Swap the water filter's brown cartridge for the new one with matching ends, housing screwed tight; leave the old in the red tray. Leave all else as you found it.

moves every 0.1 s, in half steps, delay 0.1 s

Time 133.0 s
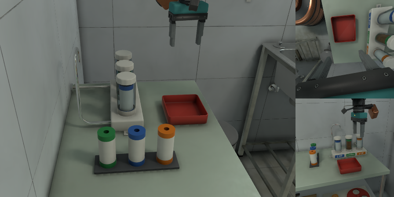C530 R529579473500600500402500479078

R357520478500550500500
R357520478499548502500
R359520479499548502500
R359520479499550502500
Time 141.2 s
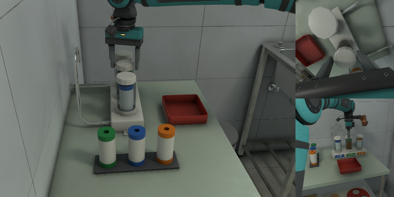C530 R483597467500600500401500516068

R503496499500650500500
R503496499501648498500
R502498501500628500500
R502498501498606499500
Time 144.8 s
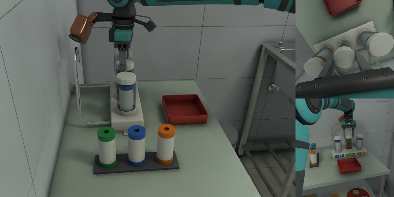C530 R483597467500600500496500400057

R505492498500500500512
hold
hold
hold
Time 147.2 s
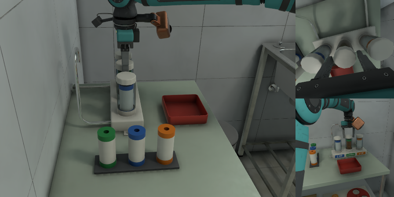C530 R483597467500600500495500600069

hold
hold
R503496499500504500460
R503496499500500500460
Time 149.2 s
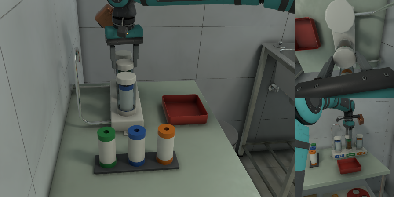C530 R483597467500600501403500476059

R505490498498348499500
R505490498498348499500
R505490498498356499500
R505490498498394499500
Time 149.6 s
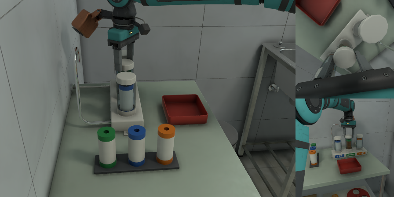C530 R483597467500600500461500408059

hold
hold
hold
hold
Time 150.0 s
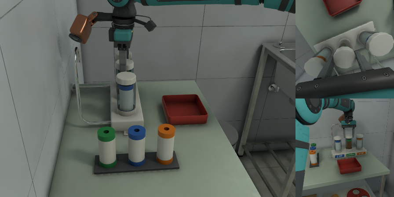C530 R483596467500600500496500400059

hold
R505490498500500500510
hold
hold
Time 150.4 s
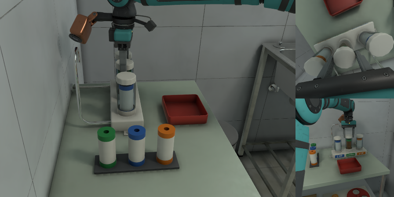C530 R483596467500600500497500400068

hold
R501500503498508499500
R502498501498546499500
R502498501500590500500
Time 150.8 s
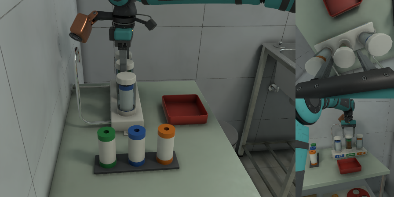C530 R483596467500600500494500400069

R503500499500626500500
R503500499500642500500
R503500499500648500500
R502500501500650500500
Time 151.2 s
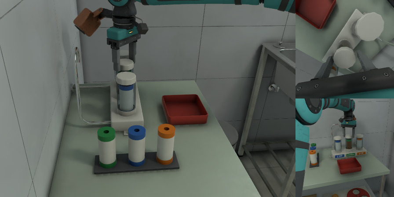C530 R483596467500600499435500424069

R502498501502650501500
R504498502503652499500
R504498500501652498500
R503498499500652500500
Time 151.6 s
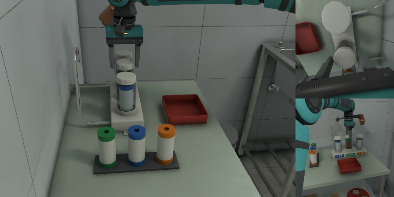C530 R483596467500600500400500496069

R503498499500650500500
R503496499500650500500
R503496499500650500500
R502496501500648500500
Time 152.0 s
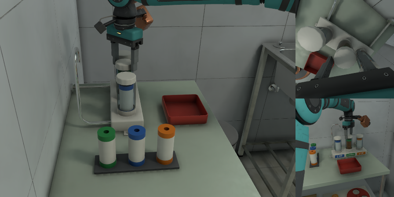C530 R483596467500600500429500570069

R502496501500628500500
R502496501498606499500
R503498499498588499500
R503498499498576499500
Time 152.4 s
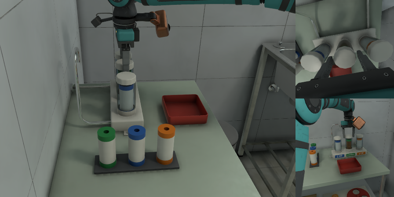C530 R483596467500600500490500599069

R504498500500554500500
hold
hold
R502496501500504500460
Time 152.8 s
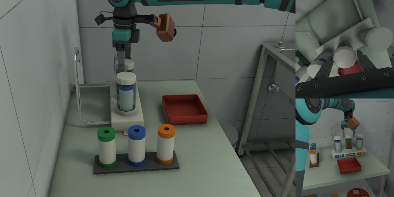C530 R483596467500600500519500598069

R502496501500500500460
R502496501500500500460
R503496499500500500490
R503496499500492500490
R503496499500454500490
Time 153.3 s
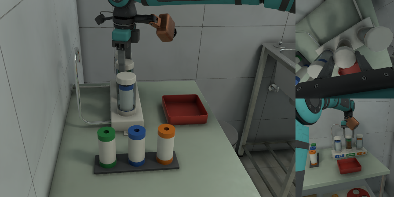C530 R483596467500600500519500598058

R503494499500410500500
R503494499500374500500
R503492499500358500500
R503492499500352500500
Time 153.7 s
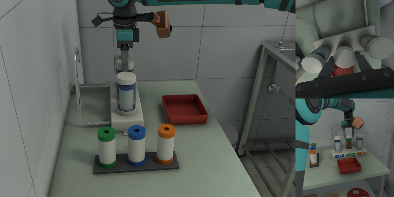C530 R483596467500600500483500598058

R503490499500350500500
R503490499500348500500
R503490497500348500500
R503490497500348500500
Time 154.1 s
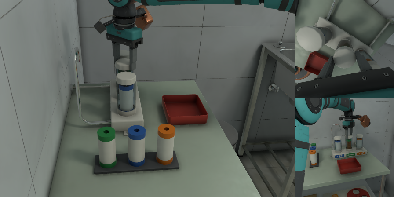C530 R483596467500600500417500555058

R503490497498348499500
R503490497498348499500
R503490497498348499500
R505490498498348499500
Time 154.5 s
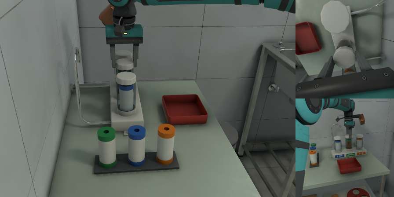C530 R483596467500600500403500476058

R505490498498348499500
R505490498500348500500
R505492498500356500500
R505492498500394500500
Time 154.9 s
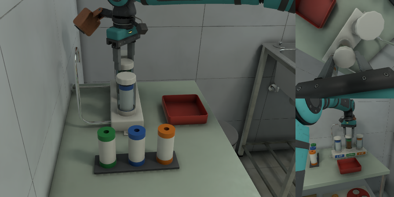C530 R483596467500600500452500412057

hold
hold
hold
hold
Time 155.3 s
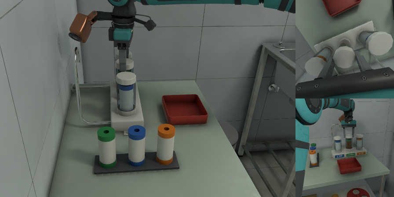C530 R483596467500600500495500400057

hold
R505492498500500500512
hold
hold
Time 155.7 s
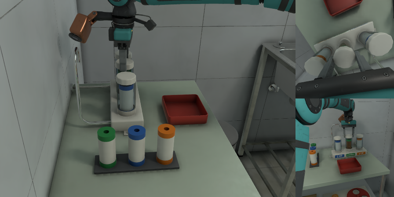C530 R483596467500600500496500400064

R502498501
R502498501500508500500
R504498502500546500500
R504498502500590500500
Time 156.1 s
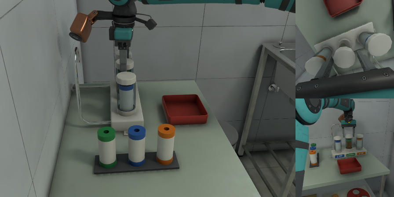C530 R483595467500600500496500400069

R502500501500624500500
R502500501500642500500
R503500499500648500500
R503498499500650500500
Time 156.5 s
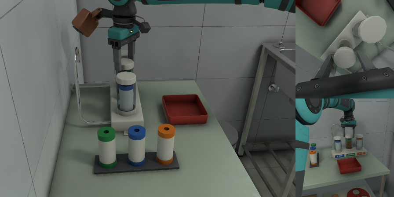C530 R483596467500600500444500417069

R503498499500652500500
R503498499500652500500
R503498499500652500500
R503496499501650498500
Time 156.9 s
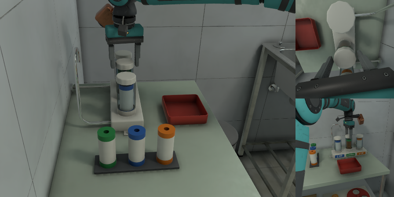C530 R483596467500600500403500475069

R502496501501650498500
R502496501501650498500
R502498501500652500500
R503498499500648500500
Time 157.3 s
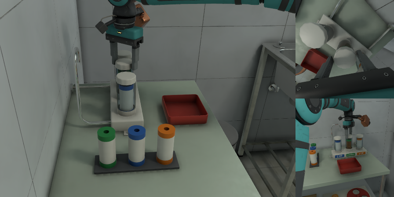C530 R483596467500600500422500563069

R504498500500628500500
R504496500500606500500
R502496501500588500500
R502496501500576500500
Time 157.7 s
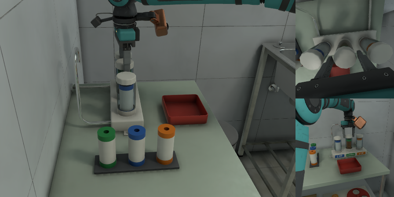C530 R483596467500600500484500599069

R502496501500552500500
R503498499498530499500
hold
R503498499500504500460
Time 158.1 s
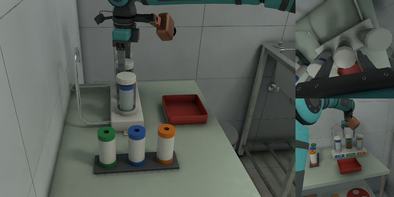C530 R483596467500600500516500599069

R502496501500500500460
R502496501500500500460
R503496499500500500490
R503496499500492500490
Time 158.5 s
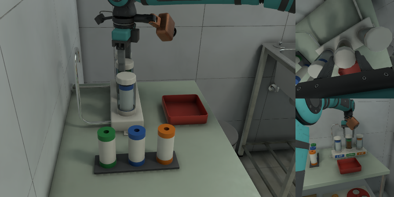C530 R483596467500600500519500598059

R503494499500454500490
R503494499500410500500
R503492499500374500500
R503492499500358500500
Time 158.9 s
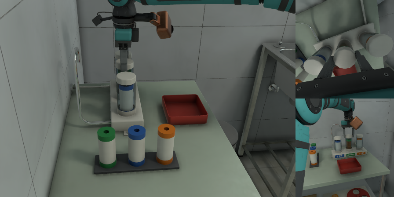C530 R483596467500600500492500600059

R503490499500352500500
R503490499499350502500
R503490499499348502500
R503490499499348502500
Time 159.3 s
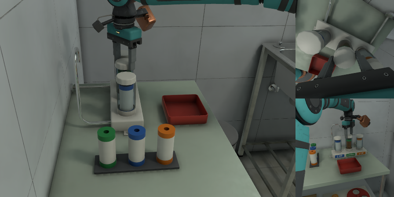C530 R483596467500600500423500564059

R503490499500348500500
R503490497500348500500
R503490497498348499500
R503490497498348499500
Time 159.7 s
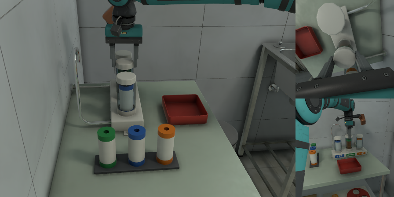C530 R483596467500600501401500486059

R505490498498348499500
R505490498498348499500
R505490498500348500500
R505490498500356500500
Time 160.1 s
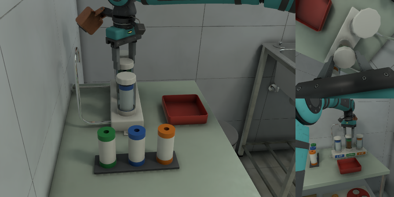C530 R483596467500600500443500418059

R505490498500394500500
hold
R505490498499474497500
hold
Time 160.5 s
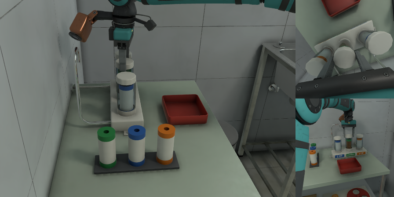C530 R483596467499600500494500400059

hold
hold
R505490498500500500510
hold
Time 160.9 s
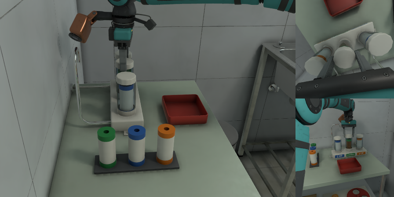C530 R483596467500600500497500400059

hold
hold
R501500503500508500500
R502498501500546500500
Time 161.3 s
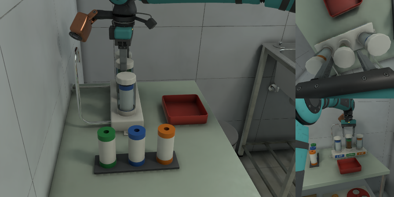C530 R483595467500600500496500400069

R502498501500590500500
R503500499500626500500
R503500499500642500500
R504500500500648500500
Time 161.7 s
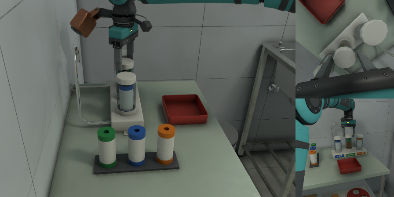C530 R483595467500600500452500412069

R504500502502650501500
R502498501502650501500
R502498501502652501500
R503496499500652500500
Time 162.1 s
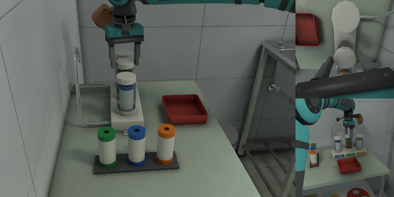C530 R483596467500600500403500475069

R503498499500652500500
R503496499500650500500
R503498499500650500500
R503496499500650500500
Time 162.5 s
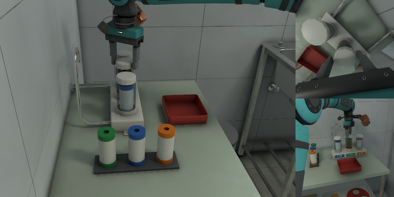C530 R483596467500600500416500554069

R502496501500648500500
R502496501498628499500
R502498501498606499500
R504498500498588499500
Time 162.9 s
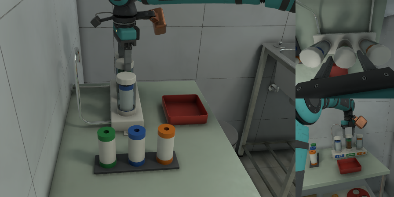C530 R483595467500600500477500597069

R504498500500576500500
R504496500500554500500
hold
hold
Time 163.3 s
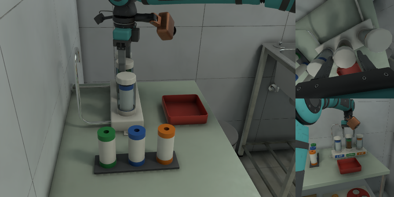C530 R483596467500600500516500599069

R502496501500504500460
R502496501500500500460
R502498501500500500460
R503498499500500500490
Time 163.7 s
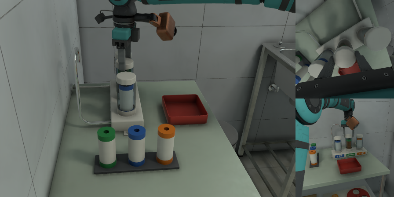C530 R483595467500600500519500598057

R503498499500492500490
R503496499500454500490
R503496499500410500500
R503494499500374500500
R503494499500358500500
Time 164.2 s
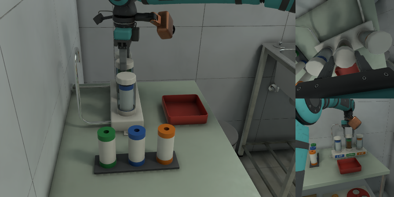C530 R483595467500600500508500600057

R503492499500352500500
R503492499500350500500
R503492499500348500500
R503492497500348500500
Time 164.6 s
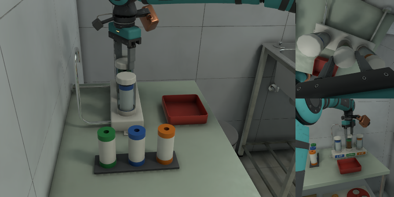C530 R483595467500600500430500571057

R503492497500348500500
R503490497500348500500
R503490497500348500500
R503488497500348500500
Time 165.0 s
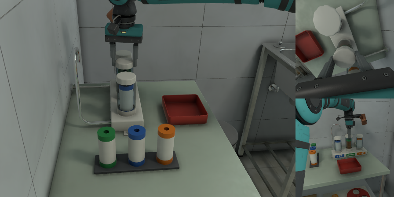C530 R483595467500600500400500497057

R505488498500348500500
R505486498500348500500
R505486498500348500500
R505486498500356500500
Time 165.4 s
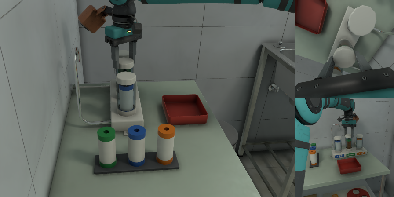C530 R483595467500600500435500424057

R505486498500394500500
R505488498500438500500
hold
hold
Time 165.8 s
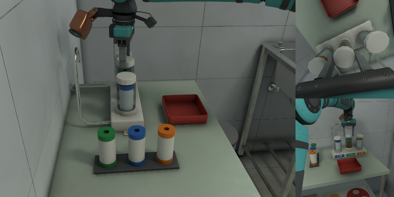C530 R483593467500600500493500400057

hold
hold
R503468499
R502440501
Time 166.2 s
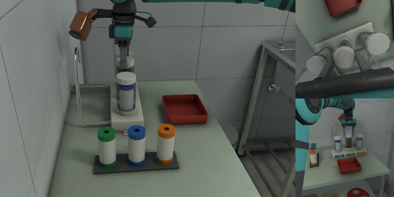C530 R483594467500600500497500400057

R504410500
R504392502
R504384500
R507384503
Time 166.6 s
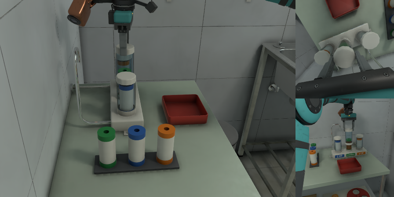C530 R483581467500600500497500400057

R528398516
R551420533
R578458551
R593498561
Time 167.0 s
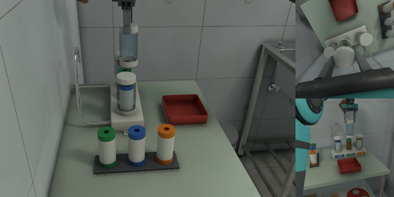C530 R487566470500600500497500400057

R592544561
R578580557
R565602552
R558614548
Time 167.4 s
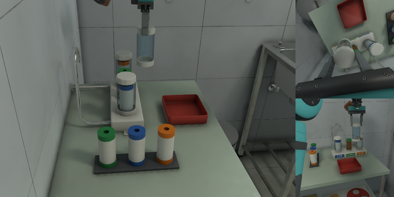C530 R500573479500600500497500400057

R556616548
R551616543
R542606535
R529590523
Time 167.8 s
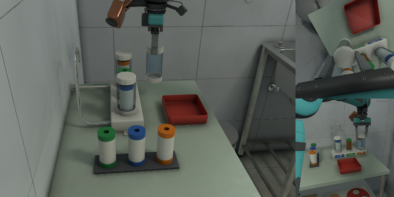C530 R508592487500600500497500400057

R517560512
hold
hold
hold
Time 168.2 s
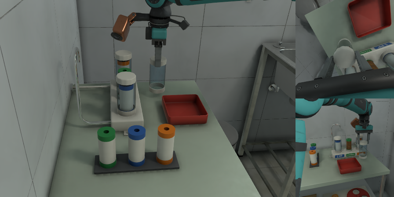C530 R511602489500600500497500400057

hold
R502510501
R502524501
R503530499
R503528499
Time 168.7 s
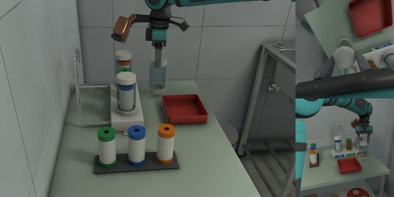C530 R511603489500600500497500400057

R503518499
hold
hold
hold
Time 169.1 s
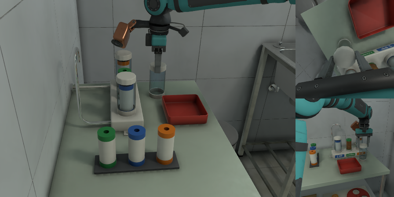C530 R511607489500600500497500400057

R503498499500500500521
hold
hold
hold
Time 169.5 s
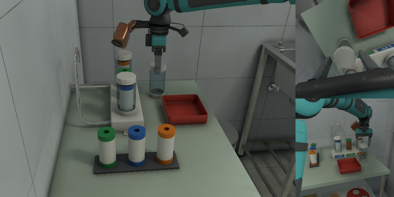C530 R511608489500600500497500400078

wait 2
R495470496501500513500
R489446491501500524500
R477430477501498538500
R466434464502498546481
